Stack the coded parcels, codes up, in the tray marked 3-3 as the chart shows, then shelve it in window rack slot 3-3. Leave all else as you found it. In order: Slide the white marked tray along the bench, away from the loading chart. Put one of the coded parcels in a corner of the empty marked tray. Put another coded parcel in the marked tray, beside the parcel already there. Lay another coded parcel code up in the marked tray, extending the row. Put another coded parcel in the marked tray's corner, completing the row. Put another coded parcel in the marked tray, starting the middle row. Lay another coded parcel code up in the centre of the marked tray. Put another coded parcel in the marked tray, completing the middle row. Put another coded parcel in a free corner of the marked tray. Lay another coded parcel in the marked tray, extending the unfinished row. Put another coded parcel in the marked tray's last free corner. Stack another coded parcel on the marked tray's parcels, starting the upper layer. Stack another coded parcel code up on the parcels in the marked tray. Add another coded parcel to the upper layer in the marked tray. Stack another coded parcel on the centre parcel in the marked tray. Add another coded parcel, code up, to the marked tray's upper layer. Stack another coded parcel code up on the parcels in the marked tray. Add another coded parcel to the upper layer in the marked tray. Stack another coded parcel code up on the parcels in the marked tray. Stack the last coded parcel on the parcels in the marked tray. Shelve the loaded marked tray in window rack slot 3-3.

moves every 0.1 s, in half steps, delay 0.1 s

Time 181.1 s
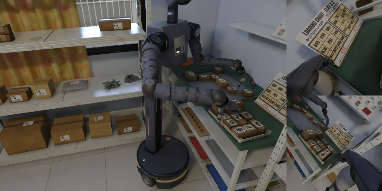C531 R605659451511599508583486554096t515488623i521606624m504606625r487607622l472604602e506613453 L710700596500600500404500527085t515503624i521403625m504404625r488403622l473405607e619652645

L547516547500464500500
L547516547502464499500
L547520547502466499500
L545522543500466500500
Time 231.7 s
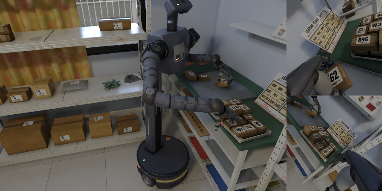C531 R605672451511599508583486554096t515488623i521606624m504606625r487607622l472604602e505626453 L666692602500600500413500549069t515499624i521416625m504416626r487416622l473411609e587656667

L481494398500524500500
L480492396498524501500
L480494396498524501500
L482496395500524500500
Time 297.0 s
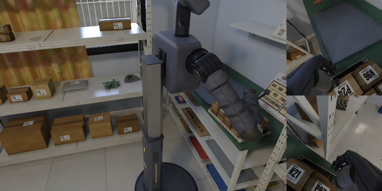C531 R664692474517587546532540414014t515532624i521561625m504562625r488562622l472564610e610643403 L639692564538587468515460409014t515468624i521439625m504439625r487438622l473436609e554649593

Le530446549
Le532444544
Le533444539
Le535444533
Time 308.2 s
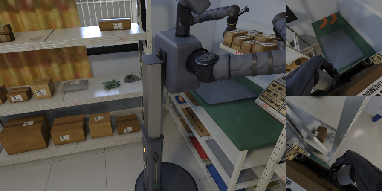C531 R679594480517587546533539414000t515540624i521552625m504553625r487552621l472550609e638559406 L655593571538587469514461409000t515462624i521450625m504449624r488451621l473451609e581560613

R499458498e488464502 L497458502e489466493
R496464498e489472501 L497464502e492472493
R496470498e491476500 L496470500m501508495r500506497e493478495
R498476497e491480500 L496476500e494480497
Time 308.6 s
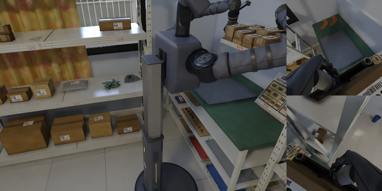C531 R679586480517587546533539414000t515540624i521552625m504553625r487552621l472550609e636553407 L655586571538587469514461409000t515462624i521450625m504449624r488451621l473451609e580553611

Re495488498 Le495488498
hold
R496494498
hold
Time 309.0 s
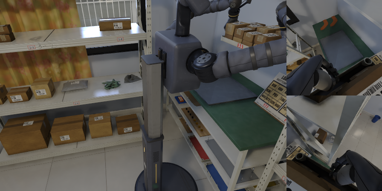C531 R679584480517587546533539414000t515540624i521552625m504553625r487552621l472550609e636551407 L655584571538587469514461409000t515462624i521450625m505449624r487451621l473451609e579552611

Li498518491m499509495r502507497
B494500498
B483500494
Lm502507496 B471500490
B461500487
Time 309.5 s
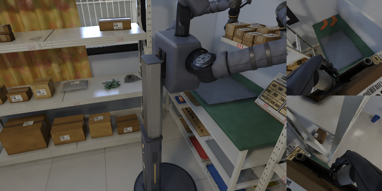C531 R676585478517587545531539413000t515540624i521552625m504553625r487552621l472550609e628551404 L653585569537587468514461409000t515463624i522450625m503449624r488451621l473451609e575552608

B452501484
Lm500508495 B445501481
B440501481
B437501481
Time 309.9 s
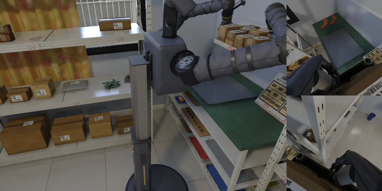C531 R657585466519587545527539412000t515540624i521552625m504553625r487552621l472550609e607551395 L638585558535587466509461408000t515463624i522450625m505449623r488451621l473451609e563551603

R497494499 L497494502 B436501479
Lm501507496r501507496 B438501479
B442501480
B448501483
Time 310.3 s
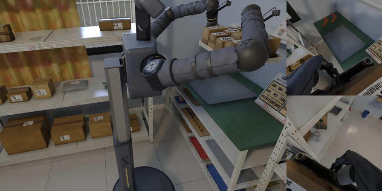C531 R622584450523587543522539410000t515540624i521552625m504553625r487552621l472550609e567551383 L610584544534587464503461408000t515463624i522450625m504449623r487451621l473451609e539551592

R497494499 L495494503 B455501486
B465500489
L498496505 B476500492
B487500495
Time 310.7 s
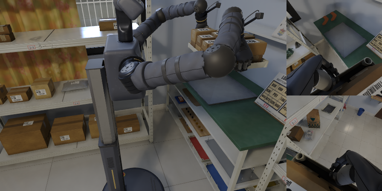C531 R602584442525587543518539410000t515540624i521552625m504553625r487552621l472550609e547551378 L593583536532587463499461408000t515463624i522450625m504449623r487451621l473451609e526552588

B495500499
R511500499t504537479m501489494r501494497 B495500504
B489500508
B481500511
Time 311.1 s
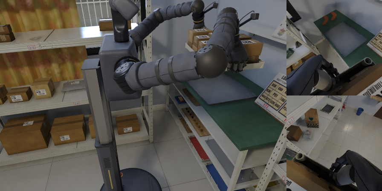C531 R602585443524587542518539410000t515539624i521552625m504553625r487552621l472550609e544551378 L593585536532587463499461408000t515463624i522450625m504449623r487451621l473451609e522552588

B475500515
B469500519
B463499523
R483490498 B457499527
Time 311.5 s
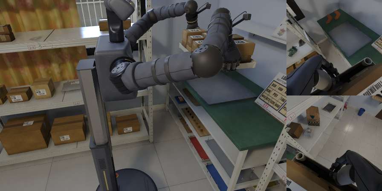C531 R590585448522587544522539411000t515539624i521552625m504553625r487552621l472550609e536551381 L577585541533587464504461408000t515463624i522450625m504449623r487451621l473451609e502552590

B452499528
L501496502 B448499530
Lm501507497r502508496 B445498533
L493492499 B441498536
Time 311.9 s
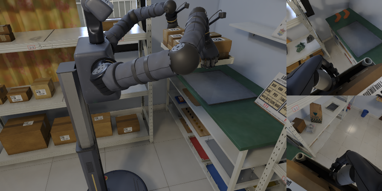C531 R570585457518587545530539413000t515540624i521552625m504553625r487552621l472550609e522551386 L548585549537587467512461409000t515463624i522450625m504449623r487451621l473451609e469552591

R487490498 B437498537
B434498538
Lm500508496 B432497540
B430497541
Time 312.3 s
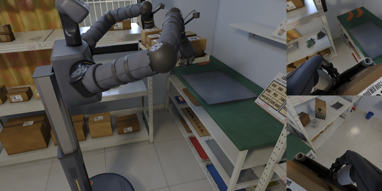C531 R543584467513587547540539417000t515540624i521552625m504553625r487552621l472550609e504551390 L510584555540587472523461411000t515463624i522450625m505449624r487451621l473451609e426552587

R499494494 B429497541
B429497541
B429497541
L494492497499498498500 B430497540
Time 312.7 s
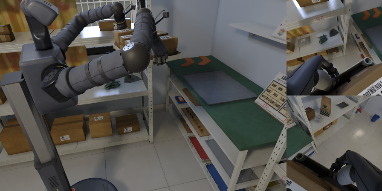C531 R512585473506587548551539423000t515540624i521552625m504553625r487552621l472550609e483551392 L468584556544587478534461415000t515463624i522450625m505449624r487451621l473451609e380552576

B431497540
B433497539
B435498537
B438498535
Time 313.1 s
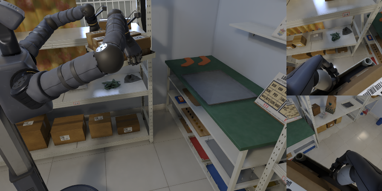C531 R481584475500587549560539430000t515539624i521552625m504553625r487552621l472550609e463551391 L427584552547587484545461420000t515463624i522450625m505449624r487451621l473451609e338552561

B442498534
B446498532
B450498529
B454498526
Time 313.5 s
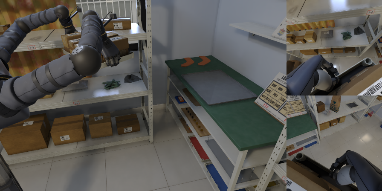C531 R456584473495587549567539437000t515540624i521552625m504553625r487552621l472550609e447551388 L394584544548587489553461425000t515463624i522450625m505449624r487451621l473451609e305552545

L499496498 B460499522
B466499519
B471499517
R505498497 L504496500 B477499513
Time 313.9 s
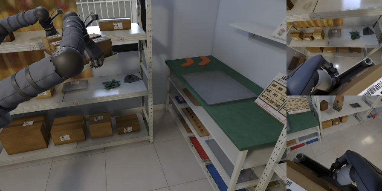C531 R439584470492587548572539442000t515540624i521552625m504553625r487552621l472550609e437551386 L372584537549587492558461429000t515463624i522450625m505449624r487451621l473451609e285552533

R502496496 B484499508
B490499505
B496499504
B504499506
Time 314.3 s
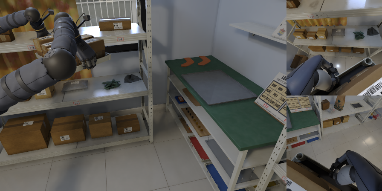C531 R433584468491587548573539443000t515540624i521552625m504553625r487552621l472550609e434551384 L365584533549587493560461430000t515463624i522450625m505449624r487451621l473451609e280552529

B511500514
B519500525
R498496505 L495496507 B526500535
R498496508 Lt505465481r502509495 B533501543
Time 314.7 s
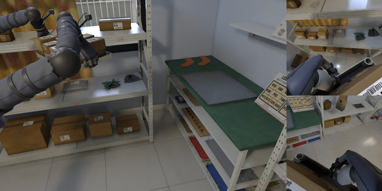C531 R435584477489587548575539446000t515540624i521552625m504553625r487552621l472550609e440551396 L364584539549587496563461432000t515463624i522450625m505449624r487451621l473451609e279552533

B539502551
Rt505537479 B545502556
L494496501 B550503561
R499496498 B555504567
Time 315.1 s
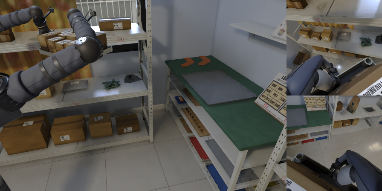C531 R434584505483587546581539456000t515540624i521552625m504553625r487552621l472550609e449551422 L356584558549587502571461441000t515463624i522450625m505449624r488451621l473451609e273552539

B559504571
R494494501 L492496502 B562505572
B563505574
B564505574
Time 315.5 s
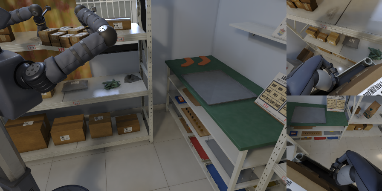C531 R424585556472587540589539477000t515540624i521552625m504553625r487552621l472550609e457551486 L336584589547587513583461460000t515463624i522450625m505449624r488451621l473451609e257552552

B565506573
L493492492 B564506573
B562505568
R498492492 B560505564
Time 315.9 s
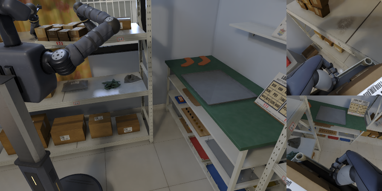C531 R402585603464587533592539498000t515540624i521552625m504553625r487552621l472550609e451551541 L308584614543587524590461480000t515463624i522450625m505449624r488451621l473451609e241552559

B557504561
B552504556
B546503551
B541503545
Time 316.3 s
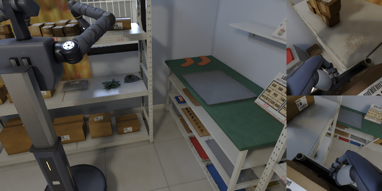C531 R376585637458587525591539515000t515540624i521552625m504553625r487552621l472550609e437551584 L282585630538587531592461497000t515463624i522450625m505449624r488451621l473451609e227552563

R504490486 B535503537
L502490487 B528502529
R507492489 B520502520
L506490490 B513501512
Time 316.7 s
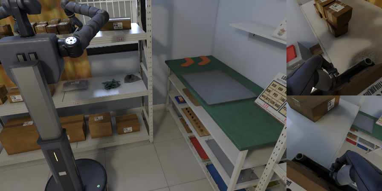C531 R357585654456587520589539526000t515540624i521552625m504553625r487552621l472550609e427551606 L265585637534587535592461508000t515463624i522450625m505449624r488451621l473451609e219552564

R512490489 L508490491 B506501505
R511490487 L507490489
Lt506465481m499509495r501508495
hold
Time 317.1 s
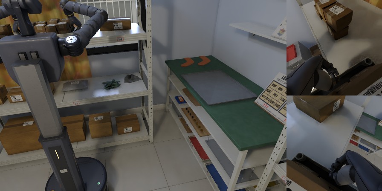C531 R357585656455587520588539527000t515540624i521552625m504553625r487552621l472550609e426551608 L264584638534587536592461509000t515463624i522450625m505449624r488451621l473451609e219552566

Rt506537479i498480489r502493497 L497494495501500497500m500508496
L495496498m502505498
hold
Lm501506497
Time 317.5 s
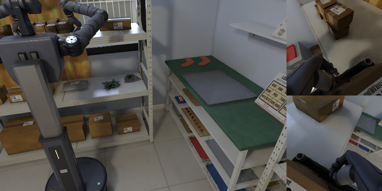C531 R356584656455587520588539527000t515540624i521552625m504553625r489551621l472550609e426551608 L263584638534587536592461509000t516463624i522450625m504449624r487451620l473451609e219552565

R506494494i499481490r500495497 Lm501507496
hold
R503492494500500500500 L501492493500500500500 B500500500
hold
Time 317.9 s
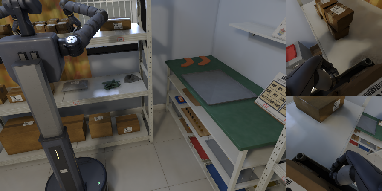C531 R356584656455587520588539527000t515540624i520552625m504553625r488552621l472550609e426551608 L264584638534587536592461509000t516463624i522450625m504449624r487451620l473451609e219552565

R500494496
hold
Lt505465481m500508496r502507496
hold
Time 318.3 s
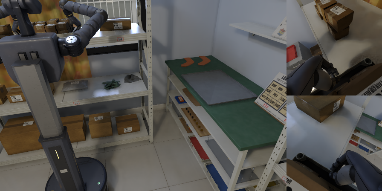C531 R356584656456588520588538527000t515540624i520552625m504553625r488552620l472550609e425551608 L263584638534587536592461509000t516463624i522450625m504449624r487451620l473451609e219552565

R504494495 L502494495
R502494503 L499494503m501507496r501506497
R498496513e495490498 L495496512
R496498518e491482496 L493498520
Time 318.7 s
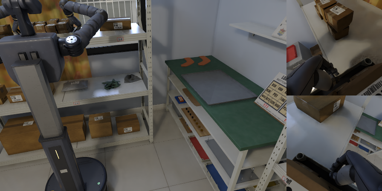C531 R356584657456588520588538527000t515540624i520552625m504553625r488552620l472550609e425550608 L264584639534587536592461509000t516463624i522450625m504449624r488451620l473451609e220552566

R496498525e488488500 L493498525
R494498531 L493498529502500499500
R496498537 L493498536
R494500542 L491500544
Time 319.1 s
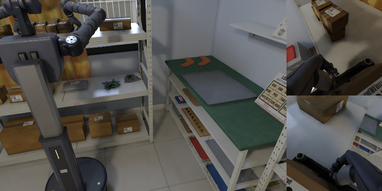C531 R354585664456588520588538527000t515540624i520552625m504553625r488552620l472550609e421549610 L262585646534587536592461508000t516462624i522450625m504449624r488451620l473451609e222553570

R493500548501502502500 L489500550
R492500551 L487500551
R491500549 L488500548
R492500543 L490500543
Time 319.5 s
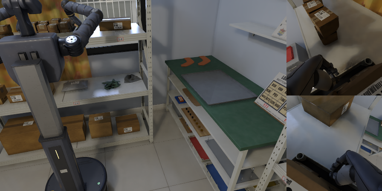C531 R352587676456588520588538527000t515540624i520552625m504553625r488552620l472550609e413551613 L260587658534587535592461508000t516463624i522450625m504449624r488451620l473451609e228554576

R495500535 L490498535e522500518
R495500528 L492498527e517502513
R497500523 L494500522e516500512
R497502520 L495504519502500499500
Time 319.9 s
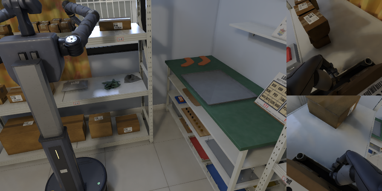C531 R350589685456588520588538527000t515540624i520552625m504553625r488552620l472550609e407553616 L258589667534587536592461508000t516463624i522450625m504449624r488451620l473451609e233555580

R499504519 L496504518
R498506517 L495506516i497519490m500508496r501505497
R499506514e488502502 L494506515
R500504509e490502503 L496504509
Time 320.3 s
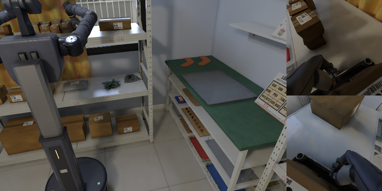C531 R349592690456587520588538527000t515540624i520552625m504553625r488551620l472550609e403554617 L257592672534587536592461508000t516463624i522450625m503449624r489451620l473451609e236556583

R502502503e496500500 L499502503m502507496r500504498
R501502497 L500502496
R502502495 L499502494
R503502494 L499502494m500509495
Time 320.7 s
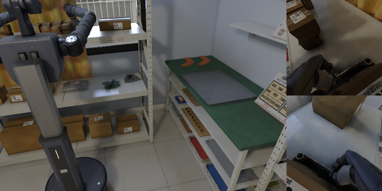C531 R348594692456587520588538527000t515540624i520552625m504553625r488552620l472550609e402555617 L256594674533587536592461508000t515462624i521449625m504449624r488451620l473451609e236557584

R503504494501500502500 L501502493
R503504494 L501502493
R503502494 L501502493m502507497
R502504495
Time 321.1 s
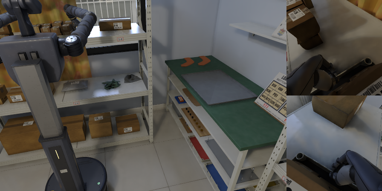C531 R349595692456587521588538527000t515539624i520552625m504553625r488551620l472550609e403556618 L256595674533587536592461508000t515463624i521450625m502449624r488451620l473451609e236558584

Rt505537479i499482491r501496498
hold
Lt504465481m501508495
hold
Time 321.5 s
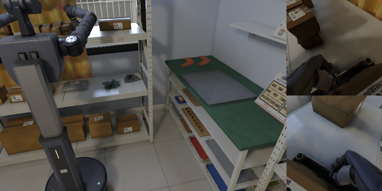C531 R349595692456587521588538527000t516539624i522552625m505552624r488551620l472550609e403556618 L256596674533587537592461508000t515463624i521450625m503449624r488451620l473451609e236558584

Ri497481491r500497499
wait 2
R502508496t503527487i499487494m500492496r500498499 L498506497t503474489i498514494m501505498r501503499
R505508497t501508497i500496498m500498499r500499500 L497506495t501492497i500504498m501502499r500501500
Rt500499500i500501500m500501500r500501500l500501500 Lt500501500i501499500m500499500r500499500l500499500
R503506498t500499500i500503500m500503500r500503500l500503500 Lt500502500i503497500m499497500r500497500l500497500
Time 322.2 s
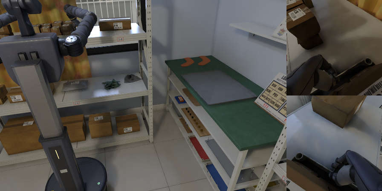C531 R349596692455587521588539527000t516537624i522552625m504552624r488551620l472550609e404556618 L256596674534587537592461508000t516465624i520450625m503450623r488451620l473451609e235558584

Rt500498499i500504500m500505500r500505500l500504500 Lt499502499i501496500m499495500r500496500l500496500
R502502499t499498499i500506500m500506500r500505501l500505500 L499502498t499502499i501494500m499494500r500495500l500495500
R502492499t499496499i500506500m500508501r500508502l501507500 L500490500t499503500i500492501m500492502r500493501l500488500
R500480500t499497500i500505501m500508502r499510502l500509500 L500478500m500491502r499491501l500490500
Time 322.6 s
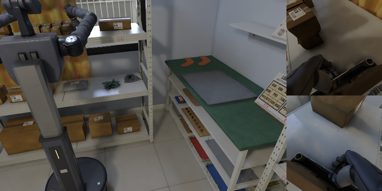C531 R349595692455587521588539527010t516533624i522558625m504558624r488556620l472556609e403556617 L256595674534587536592461508011t515469624i521443625m502443624r488446620l473444609e235558584

R500470500m500504501r499507501 L500468500m501495502r499492502l499492500
R502468496t499500501m500501501r499503500l500505500 L497466495t500498500i500498500m502498501l500497500
R515468489i499501500m500499500l500502500 L490466483r500498501
R528468477t500496500i499505500m500504500r500504500l500505500 L482468469t500502500i500495500m501496500r500495500l500495500
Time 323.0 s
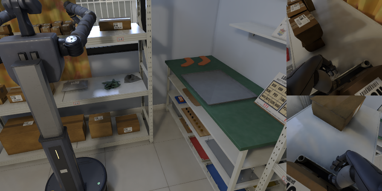C531 R351588691455587521588539527015t515532625i522561626m504562625r487562621l472564609e404553616 L254588672534587536592461508015t515469624i521439625m504438626r487438622l473436609e236555583

R543468457503500501500t500488500i499513500m500512500r500511500l500513500 L477468447504500500500t500512500i500487500m500488500r500487500l500487500e451484454
R551472439508500502500t500483500i500517500m500515500r500513501l500516500 L477470423508500502500t500517500i500482500m500485500r500487500l499483500e432488437
R544480415514500504500m500513500r500512500l500513500 L492480405514500504500i500486500m500487500r500488500l500488500e425496425
R531490400518500504500r500508500e596494455 L511490397518500504500r500492500l500493500e430504420
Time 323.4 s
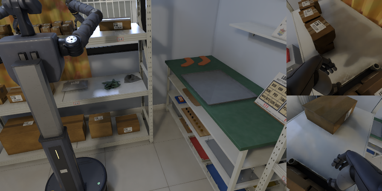C531 R359583682454585525588539529041t515519625i521575626m504574625r487574622l472578610e416551612 L250583660533585540592462506041t515481624i521425626m504426626r487426622l472422610e226553574

R524496397521500504500e585500452 L516498394520500503500e435508422
R522500398521500504500i500501500e577506454 L517500396521502504500r500498500e446510425
R522502400520500503500e568508454 L519502400521502504500e455512429
R523500402520500503500e559510455 L518500402520500503500e462514434
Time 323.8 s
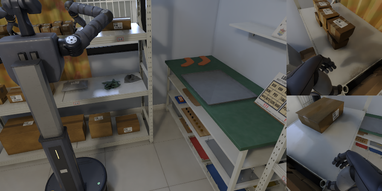C531 R365582656452578540587535535050t515514625i521579626m504579625r487579621l472581610e439552599 L254582635530577556593464499050t515486624i521421625m504421626r487420622l472418610e210555553

R520500410518500504500e548510459 L517500408518500504500e469512442
R516500419516500505500e539508467 L514500419515500503500
R512500440511500503500e527506475 L510500441511500503500
R507500464507498501500 L507500464508500502500
